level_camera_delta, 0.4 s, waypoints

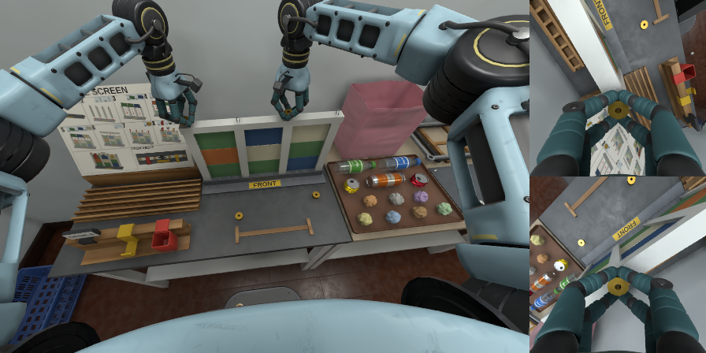R 70 336 465, 0 100 0, -87 0 49, 0, tips 19 -7 130, 19 7 130, -19 7 130, -19 -6 130. L -227 337 432, 0 100 0, -33 0 -94, 0, tips 19 7 129, 19 -7 129, -19 -6 129, -19 8 130. Base. Head -6 55. Camera 659, 0 82 58, 100 0 0

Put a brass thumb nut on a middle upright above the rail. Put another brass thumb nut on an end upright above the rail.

R500501500500500500513t500490501i500510501m500509501r500489501 L500501500500500500520t500512502i500488502m500487503r500511501 B500500500
